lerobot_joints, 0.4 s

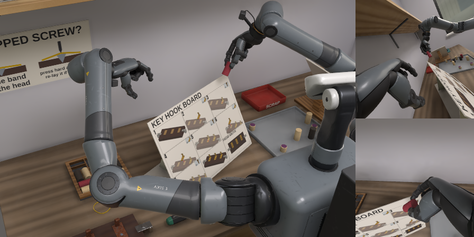R joints 82 60 -45 97 90 -89 85, 617 -96 1097, -19 54 -82, 90 -24 -36, 9, tips 17 28 123, 25 62 125, 6 45 64, -14 42 57. L joints 58 75 -20 85 130 -77 -31, 595 251 1109, 5 -46 -89, -43 79 -43, 38, tips 17 -9 124, 27 -83 125, 6 -44 74, -13 -40 67. Torso joints 518. Base. Camera -441 627 1793, 72 -35 -60, -43 -90 1
{"right_j1.pos": 82.0, "right_j2.pos": 60.3, "right_j3.pos": -44.7, "right_j4.pos": 97.3, "right_j5.pos": 90.2, "right_j6.pos": -88.6, "right_j7.pos": 84.7, "right_grip.pos": 9, "right_thumb_x.pos": 16.8, "right_thumb_y.pos": 28.2, "right_thumb_z.pos": 123.0, "right_index_x.pos": 24.9, "right_index_y.pos": 62.5, "right_index_z.pos": 124.5, "right_middle_x.pos": 5.6, "right_middle_y.pos": 44.8, "right_middle_z.pos": 63.6, "right_ring_x.pos": -13.5, "right_ring_y.pos": 42.4, "right_ring_z.pos": 56.5, "left_j1.pos": 58.3, "left_j2.pos": 74.7, "left_j3.pos": -20.0, "left_j4.pos": 84.8, "left_j5.pos": 129.9, "left_j6.pos": -77.5, "left_j7.pos": -30.7, "left_grip.pos": 40, "left_thumb_x.pos": 16.7, "left_thumb_y.pos": -8.9, "left_thumb_z.pos": 123.6, "left_index_x.pos": 26.9, "left_index_y.pos": -83.3, "left_index_z.pos": 125.2, "left_middle_x.pos": 5.6, "left_middle_y.pos": -44.2, "left_middle_z.pos": 74.4, "left_ring_x.pos": -13.1, "left_ring_y.pos": -40.3, "left_ring_z.pos": 66.7, "t1.pos": 517.7, "forward.pos": 0.0, "left.pos": 0.0, "turn_left.pos": 0.0}

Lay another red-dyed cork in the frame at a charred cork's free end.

{"right_j1.pos": 85.2, "right_j2.pos": 47.1, "right_j3.pos": -43.5, "right_j4.pos": 86.1, "right_j5.pos": 93.3, "right_j6.pos": -82.3, "right_j7.pos": 75.1, "right_grip.pos": 0, "right_thumb_x.pos": 18.9, "right_thumb_y.pos": 37.3, "right_thumb_z.pos": 120.9, "right_index_x.pos": 23.9, "right_index_y.pos": 54.0, "right_index_z.pos": 122.1, "right_middle_x.pos": 5.6, "right_middle_y.pos": 44.9, "right_middle_z.pos": 63.6, "right_ring_x.pos": -13.4, "right_ring_y.pos": 42.5, "right_ring_z.pos": 56.5, "left_j1.pos": 55.6, "left_j2.pos": 74.3, "left_j3.pos": -18.1, "left_j4.pos": 94.5, "left_j5.pos": 130.3, "left_j6.pos": -61.1, "left_j7.pos": -19.5, "left_grip.pos": 40, "left_thumb_x.pos": 17.0, "left_thumb_y.pos": -8.3, "left_thumb_z.pos": 123.6, "left_index_x.pos": 27.2, "left_index_y.pos": -82.9, "left_index_z.pos": 125.1, "left_middle_x.pos": 5.6, "left_middle_y.pos": -44.0, "left_middle_z.pos": 73.7, "left_ring_x.pos": -13.3, "left_ring_y.pos": -40.7, "left_ring_z.pos": 66.3, "t1.pos": 517.6, "forward.pos": 0.0, "left.pos": 0.0, "turn_left.pos": 0.0}
